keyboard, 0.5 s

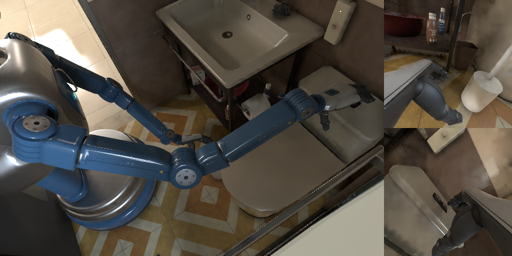R 458 806 532, 51 86 -6, 74 -40 54, 136, tips 21 -14 176, 30 143 179, 6 147 178, -18 148 173, -40 146 147. L -124 1362 664, 46 73 -51, -72 -2 -69, 118, tips 21 4 177, 30 -136 178, 5 -136 178, -18 -137 173, -39 -138 151. Camera 1446, -13 84 53, 99 15 0

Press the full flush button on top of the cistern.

R> d7 f8 w2
